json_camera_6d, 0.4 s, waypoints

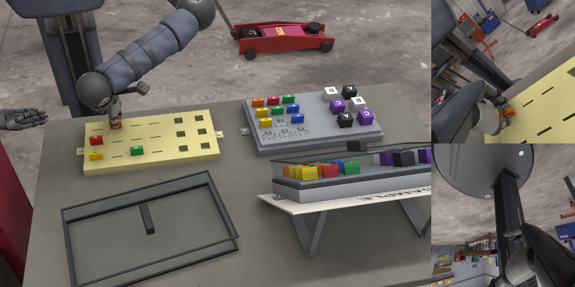R -604 -91 1485, 95 -31 3, 1 14 99, 96, tips 15 -12 123, 21 106 124, 4 106 125, -13 107 122, -28 104 102. L -261 -59 1139, 0 68 73, 17 72 -67, 8, tips 15 -35 124, 24 -58 125, 6 -58 125, -10 -40 66, -21 -40 59. Base. Camera 1666, 0 -71 -70
{"right": {"position": [-0.604, -0.091, 1.485], "rotation": [0.308, 0.942, -0.136, 0.013, 0.138, 0.990], "gripper": 0.096, "thumb": [0.015, -0.012, 0.123], "index": [0.021, 0.106, 0.124], "middle": [0.004, 0.106, 0.125], "ring": [-0.013, 0.107, 0.122], "little": [-0.028, 0.104, 0.102]}, "left": {"position": [-0.261, -0.059, 1.139], "rotation": [0.985, -0.125, 0.121, 0.173, 0.722, -0.669], "gripper": 0.008, "thumb": [0.015, -0.035, 0.124], "index": [0.024, -0.058, 0.125], "middle": [0.006, -0.058, 0.125], "ring": [-0.010, -0.040, 0.066], "little": [-0.021, -0.040, 0.059]}, "base": [0.000, 0.000, 0.000]}

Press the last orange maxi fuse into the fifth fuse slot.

{"right": {"position": [-0.604, -0.091, 1.485], "rotation": [0.308, 0.942, -0.136, 0.013, 0.138, 0.990], "gripper": 0.096, "thumb": [0.015, -0.012, 0.123], "index": [0.021, 0.106, 0.124], "middle": [0.004, 0.106, 0.125], "ring": [-0.013, 0.107, 0.122], "little": [-0.028, 0.104, 0.102]}, "left": {"position": [-0.261, -0.066, 1.132], "rotation": [0.985, -0.125, 0.121, 0.173, 0.722, -0.669], "gripper": 0.000, "thumb": [0.018, -0.055, 0.117], "index": [0.022, -0.049, 0.122], "middle": [0.005, -0.049, 0.121], "ring": [-0.010, -0.040, 0.063], "little": [-0.021, -0.040, 0.056]}, "base": [0.000, 0.000, 0.000]}
